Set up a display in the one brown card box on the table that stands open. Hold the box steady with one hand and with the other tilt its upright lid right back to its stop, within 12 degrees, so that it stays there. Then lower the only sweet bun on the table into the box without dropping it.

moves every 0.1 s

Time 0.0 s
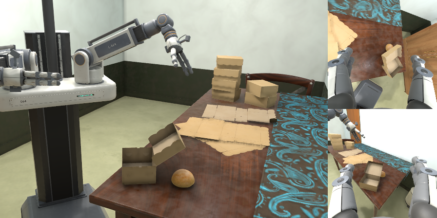C519 R418564486595507531532483407126t500425646i512574647m488574647e355561491 L524569579534577446454463419126t500575645i512426647m488426647e482533619

R499499501t500501500i500499500m500499500 L499499501t500499500i500501500m500501500
R503503502500500501500t500509500i500491500m500491500 L497501498t500491500i500509500m500509500
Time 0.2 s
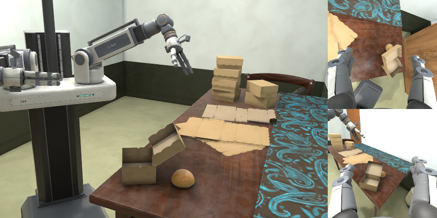C519 R418564486595508531532483407126t500426646i512573647m488573647e355561491 L524569579534577446454463419126t500574646i512427647m488427647e482533619

R508510503500501503500t500512500i500488500m500488500 L495504493501500499500t500488500i500512500m500512500
R516520506500502506500t500511500i500489500m500489500 L491509486502500497500t500489500i500511500m500511500
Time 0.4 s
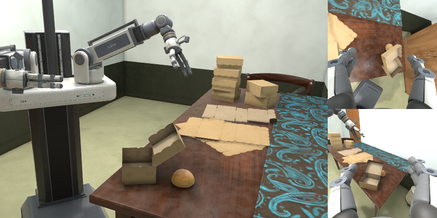C519 R421567486595510530531484407112t500435646i512564647m488564647e356562492 L523570577535577446454464419113t500566646i512436647m488436647e481533618

R524530509500504510500t500508499i500490499m500490499 L487514479503500496500t500491500i500511500m500511500
R529537511500504512500t500507500i500489500m500489500 L487517472503500495500t500493500i500511500m500511500
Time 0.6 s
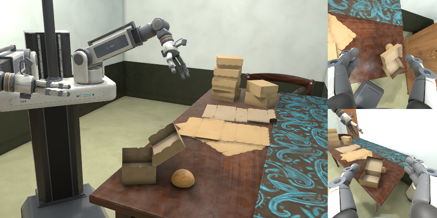C519 R426575488595518527530486406102t500439646i512558647m488558647e360564495 L520574572537577448453468418102t500561646i512441647m488441647e478536614

R531540512500504512500t500506500i500489500m500489500 L489518466503500494500t500494500i500511500m500511500
R531540512500505512500t500506500i500488500m500488500 L490519462504500494500t500494500i500511500m500511500
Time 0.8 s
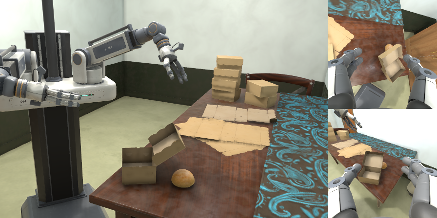C519 R433584491593525525529489405092t500443646i512552647m488552647e366567498 L519578564541577450452472417092t500557646i512448647m488448647e474540608

R531541512500505513500t500507500i500489500m500489500 L489519461504500494500t500494500i500511500m500511500
R532541511500505513500t500507500i500489500m500489500 L488520461504500494500t500493500i500511500m500511500
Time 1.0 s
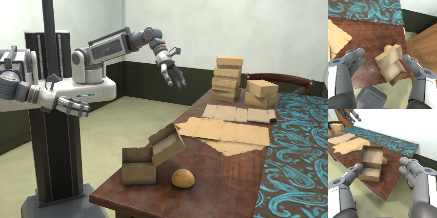C519 R438591492592532522527491404084t500446646i512547647m488547647e372570502 L517581558543576452451475416085t500555646i512453647m488453647e471543600

R532541511499504513500t500508500i500488500m500488500 L486522462503500494500t500492500i500512500m500512500
R531540511499504513500t500509500i500488500m500488500 L483524463503500494500t500491500i500512500m500512500
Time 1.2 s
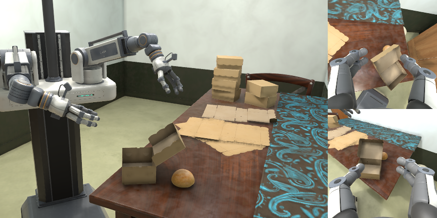C519 R446602495588543519524493403070t500451646i512539647m488539647e379573505 L514587548547575455450481416071t500549646i512461647m488461647e467547593

R531540512500505512500t500509500i500488500m500488500 L481526465504500494500t500491500i500512500m500512500
R531541511500505512500t500509500i500489500m500489500 L479527468504500494500t500491500i500511500m500511500
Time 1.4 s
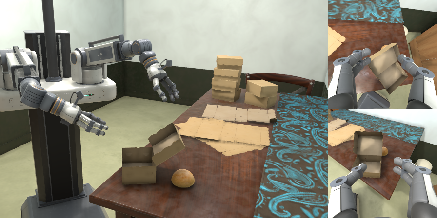C519 R453611497585550516521495402058t500457646i512532647m488532647e386577508 L510593541551575457449486415059t500544646i512468647m488468647e463552586

R531542511500504512500t500509500i500495500m500495500 L478528471504500494500t500491500i500506500m500506500
R531541510500504513500t500512500i500496500m500496500 L477529475504500494500t500489500i500505500m500505500
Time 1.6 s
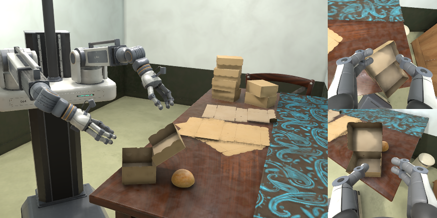C519 R460621499581557514519497402049t500462646i512528647m488528647e394581510 L505600535554574460449491415049t500538646i512472647m488472647e458557580

R531542510500505513500t500512500 L478529479503500494500t500488500
R528539509500504511500t500504499i500495499m500495499 L482526484503500495500t500496499i500505499m500505499
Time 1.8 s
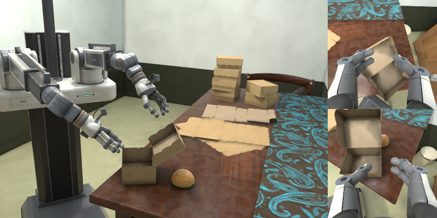C519 R464628501577563512517498401042t500468646i512527647m488527647e402585513 L502604531557572461449494414043t500533646i512473647m488473647e453563576

R524534508500503509500t500512497i500488497m500488497 L487522489503500496500t500487496i500511497m500511497
R518526506499503507500t500505499i500497499m500497499 L493517493502500497500t500496499i500502499m500502499
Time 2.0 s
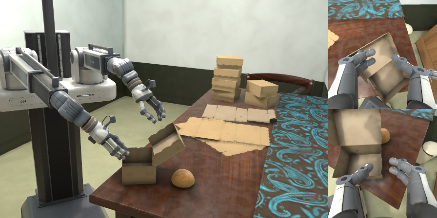C519 R470635502572568511515500401035t500470645i512523646m488523646e409589514 L499609529559572463449498414036t500530645i512477646m488477646e450567573

R512519504499502505500t500512497i500494498m500494498 L497512496501500498500i500497500m500497500
R506510502500501503500t500498501i500506501m500506501 L500506498t500502502
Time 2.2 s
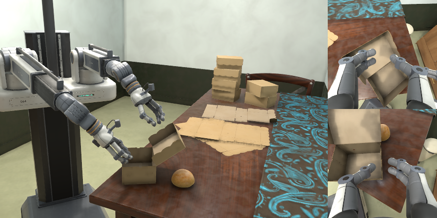C519 R473641503569571509513500401025t500478644i512520645m488520645e413591515 L499613527561571463449499414032t500526645i512477646m488477646e449570572

R502503501 Li500496501m500496501
hold
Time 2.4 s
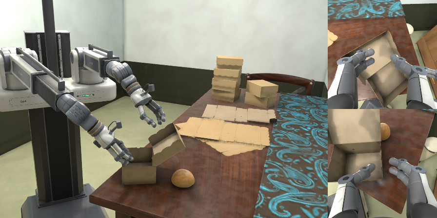C519 R473641503569572509513500401032t500475645i512524646m488524646e414592515 L499613527560571463449499414036t500527646i512474646m488474646e449570571

Ri500503501m500503501
R499498501 L499499501
hold
R499498501
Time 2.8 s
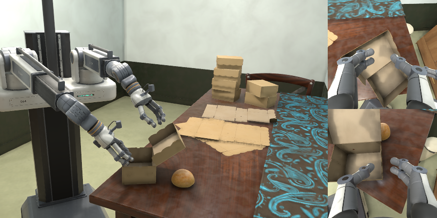C519 R473641503569572509513500401035t500473645i512526647m488526647e414592515 L499613527560571463449499414036t500527646i512474646m488474646e449570571

R499497501 L499498502
R499497501
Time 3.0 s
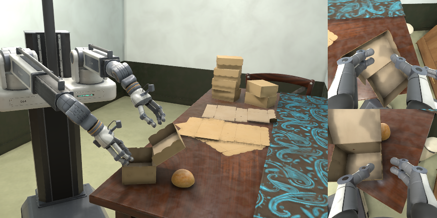C519 R473641503569572509513500401035t500473645i512526647m488526647e414592516 L499613528560571463449499414036t500527646i512474646m488474646e449570571

hold
R499498501
hold
R500500501t500503500i500496500m500496500
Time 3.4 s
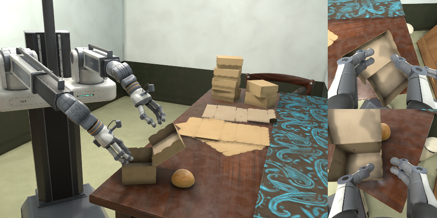C519 R473641503569572509513500401035t500473645i512526647m488526647e414591516 L499613528560571463449499414036t500527646i512474646m488474646e449570572

R502505501t500504500i500495500m500495500 L500501501
R504512502i500495500m500495500 L502504501
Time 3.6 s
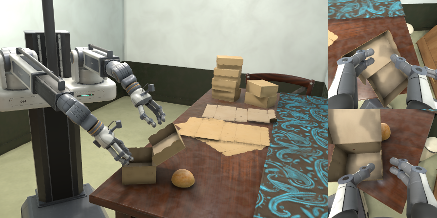C519 R473642503569572509513500401031t500475645i512524647m488524647e414592516 L499613528560571463449499414036t500527646i512474646m488474646e449570572

R507520503500499500500t500504500i500495500m500495500 L504509501
R510526503t500504500i500495500m500495500 L505513500
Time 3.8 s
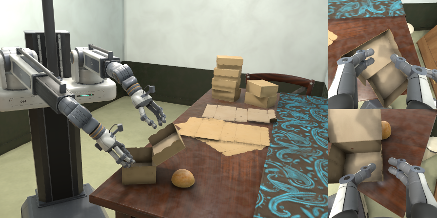C519 R475646504569572509513500401026t500477645i512521647m488521647e415596516 L500615528560571463449499414036t500527646i512474646m488474646e450572572

R512526502t500504500i500495500m500495500 L507517500
R511523502t500504500i500495500m500495500 L510519499
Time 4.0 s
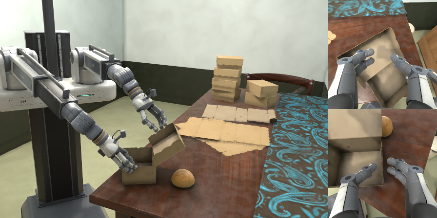C519 R477652504569572510514500401021t500480645i512518647m488518647e418601515 L501619527560571463449499414036t500527646i512474646m488474646e451575571

R508517502t500504500i500495500m500495500 L511520498
R505512502t500504500i500495500m500495500 L511519496
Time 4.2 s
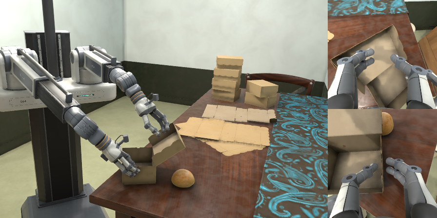C519 R479656505569572510514500401016t500482645i512515647m488515647e420605515 L504624527560571463449499414036t500527646i512474646m488474646e453578570

R502505501t500504500i500495500m500495500 L510516496
Rt500504501i500495500m500495500 L510513496
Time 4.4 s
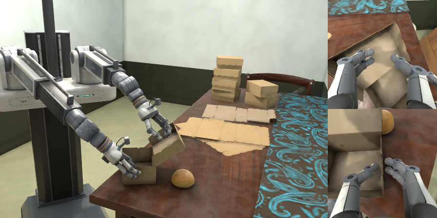C519 R480658505569572510514500401011t500484645i512513647m488513647e421606516 L506628526560571463449499414036t500527646i512474646m488474646e456581569

Rt500504501i500495500m500495500 L508511497
Rt500504500i500495500m500495500 L507508497
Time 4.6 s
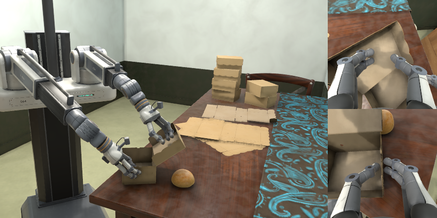C519 R480658505569572510514500401006t500487646i512510647m488510647e421606516 L508630525560571463449499414036t500527646i512474646m488474646e457583568

Rt500506500i500495500m500495500 L505505497
Rt500506500i500496500m500495500 L503503498
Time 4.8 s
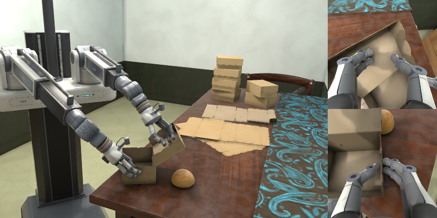C519 R480658505569572510514500401001t500489646i512507647m488507647e421606516 L510632524560571463449499414036t500527646i512474646m488474646e459585567

Rt500505500i500497500m500497500 L501501499
Rt500502499i500498499m500498499
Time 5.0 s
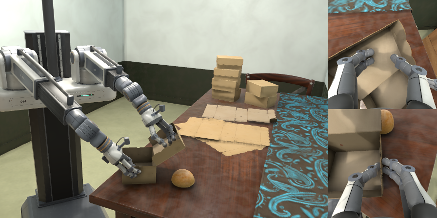C519 R480658505569572510514500401000t500491646i512506647m488506647e421606516 L510632524560571463449499414036t500527646i512474646m488474646e459585567

Rt500505496i500495497m500495497
Rt500506496i500494497m500494497
Rt500507496i500494497m500494497
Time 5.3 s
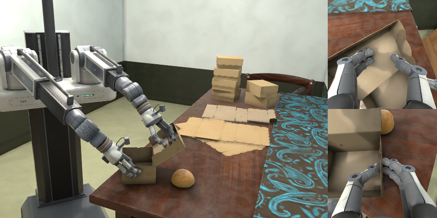C519 R480658505569572509514500401000t500491645i512505646m488505646e421606516 L510632524560571463449499414036t500527646i512474646m488474646e459585567

Rt500507497i500494498
hold
Rm500495498
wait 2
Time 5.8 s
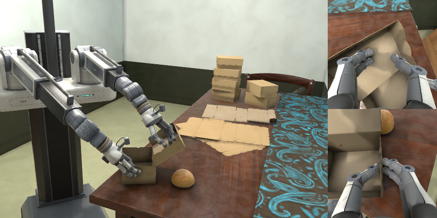C519 R480658505569572509514500401000t500491645i512505647m488505646e421606516 L510632524560571463449499414036t500527646i512474646m488474646e459585567

L504503501
L509509502
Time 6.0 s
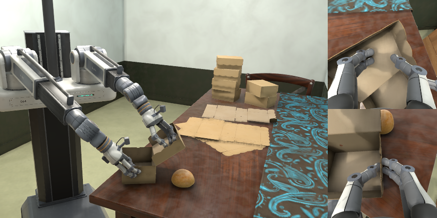C519 R480658505569572509514500401000t500491645i512505647m488505646e421606516 L511634524560571463449499414036t500527646i512474646m488474646e460586567

L513515503
L515517503
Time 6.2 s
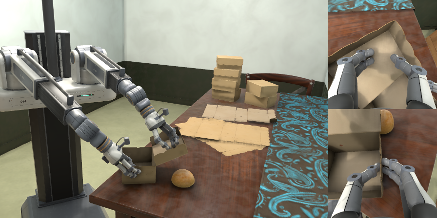C519 R480658505569572509514500401000t500491645i512505647m488505646e421606516 L514637524560571463449499414036t500527646i512474646m488474646e462588567

L512516502
L508511502
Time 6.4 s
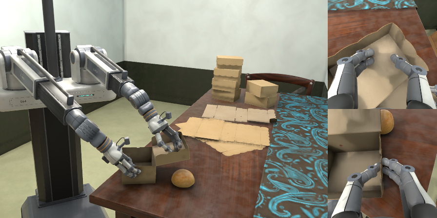C519 R480658505569572509514500401000t500491645i512505647m488505646e421606516 L517641524560571463449499414036t500527646i512474646m488474646e465591566

L503505502
L500499501
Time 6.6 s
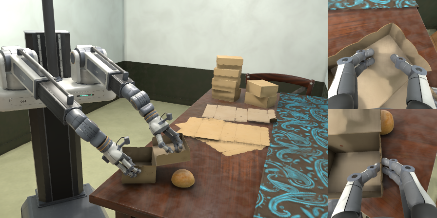C519 R480657505569572509514500401000t500491645i512505647m488505646e421606516 L518641525560571463449499414035t500527646i512474646m488475646e466593567

L497492502
L494483503
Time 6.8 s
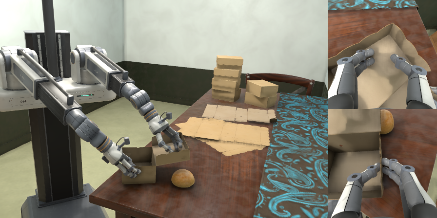C519 R480658505569572510514500401000t500491645i512505647m488505646e421606516 L517641525560571463449499414036t500527646i512474646m488475646e465592567

L490474505
L489469506
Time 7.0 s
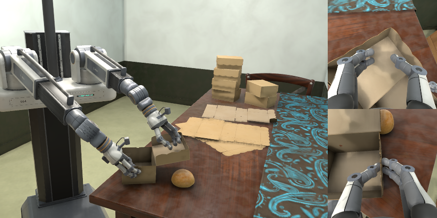C519 R480658505569572510514500401000t500491645i512505647m488505646e421606516 L515634526560571463449499414036t500527646i512474646m488474646e464588568

L491473506
L494481504
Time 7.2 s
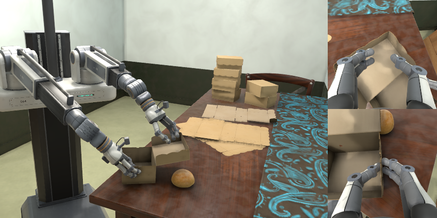C519 R480658505569572510514500401000t500491645i512505647m488505646e421606516 L513629527560571463449499414036t500527646i512474646m488474646e462583569

L496490502
hold
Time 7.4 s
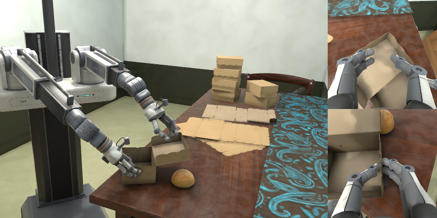C519 R480658505569572510514500401000t500491645i512505647m488505646e421606516 L513628527560571463449499414036t500527646i512474646m488474646e461581570

hold
L500499501
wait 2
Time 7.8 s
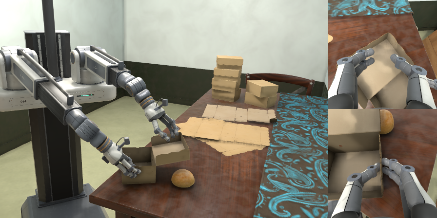C519 R480658505569572509514500401000t500491645i512505647m488505646e421606516 L513628527560571463449499414036t500527646i512474646m488474646e461581570

Rt500504499i500497499m500497499 L501496501500503499500t500508500i500492500m500492500
Rt500501500i500499500m500499500 L504492502499507499500t500517500i500483500m500483500
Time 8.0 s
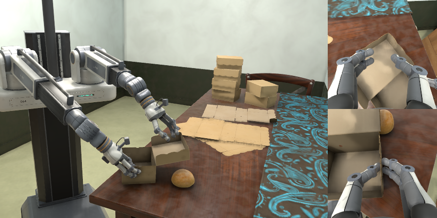C519 R480658505569572510514500401000t500491646i512505647m488505647e421606516 L513627527560570462446500416042t500530646i512471647m488471646e461581570

Rt500499500i500502500m500502500 L508487503498511499500t500524500i500476500m500476500
Rt500497500i500503500m500503500 L510484503497515498500t500527500i500473500m500472500
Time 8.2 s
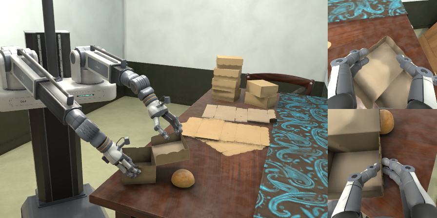C519 R480658505569572510514500401000t500490646i512506647m488507647e421606516 L515624528556570455439499421071t500545646i512456647m488457647e464580573

Rt500496499i500504499m500504499 L513482503497518498500t500522500i500477500m500476500
R499497500t500492500i500510500m500509500 L515481504497519498500t500515499
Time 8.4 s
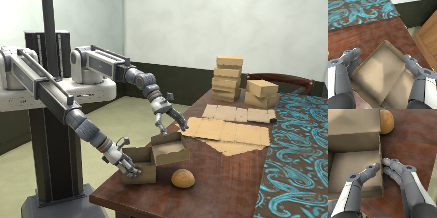C519 R480658505569572510514500401004t500487645i512508646m488509646e421606516 L518621528551568447429498430100t500559646i512442647m488441647e468578578

R497490500t500484500i500517500m500517500 L516482504497519497500
R495479500t500487500i500517500m500516500 L517483504497519497500
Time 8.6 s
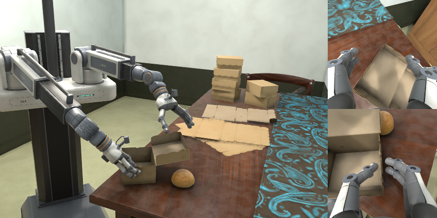C519 R479656505569572510514500401021t500479646i512517647m488517647e420605515 L521617529544566439420498440108t500563646i512438647m488438647e474576582

R491464500 L518484503497519498500t500501500
R487453499i500506500m500506500 L519484503497519498500
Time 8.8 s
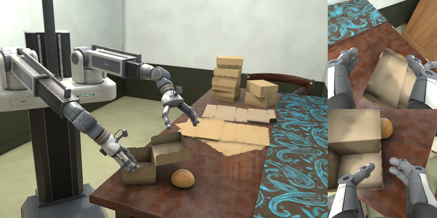C519 R478647504569572509513500401033t500474645i512525646m488524646e419599516 L525614529536564432412498452109t500564645i512438647m488437647e481575585

R481448497500501500500 L519485503497519497500
R476448495500503500500 L520485503496519497500
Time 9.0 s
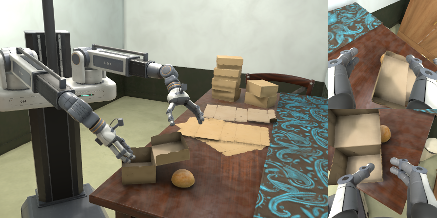C519 R473637503569572509512500401035t500473645i512526646m488526646e415590516 L529611529528562426407499464109t500564646i512438647m488437647e489573588

R471450493500504499500 L521486503496519498500
R468453492500505499500 L522486504497519498500
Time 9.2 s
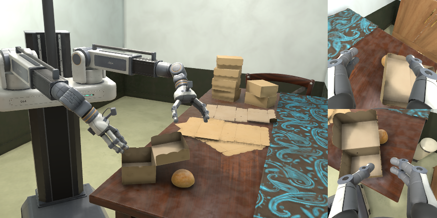C519 R467627502570572506509500400035t500473645i512526647m488526646e409582516 L534609530518559421403499477109t500564646i512438647m488437647e498572590

R466455491500506499500 L523487504497519497500
R465455491500506499500 L523488503497519498500
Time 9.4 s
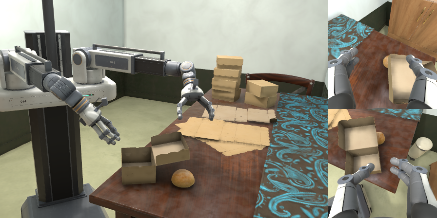C519 R460617500570571503504500400035t500473645i512526647m488526646e403574517 L539606531508557418400501491109t500564646i512438647m488437647e509571591

R464456491500506500500 L524489503497519498500
R464457490500507500500 L525489503497519498500
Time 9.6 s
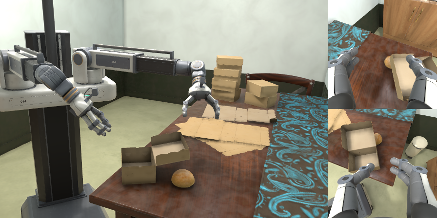C519 R453608497570571500500500400035t500473645i512526647m488526646e396567518 L544604531497555417400502505109t500564646i512438647m488437647e519570592

R467462491500506499500 L523490503497517498500
R471468492500505499500 L519492503497514498500
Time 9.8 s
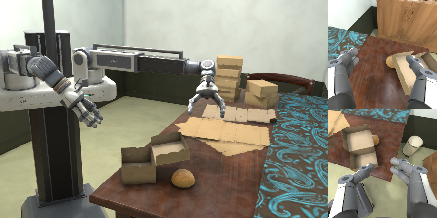C519 R446601495571571497495500400035t500473645i512526647m488526646e390560518 L548602531488554417402504517109t500564646i512438647m488437647e530570592

R479476494500504500500 L514494502498510499500
R486483497500503500500 L509495501499507499500
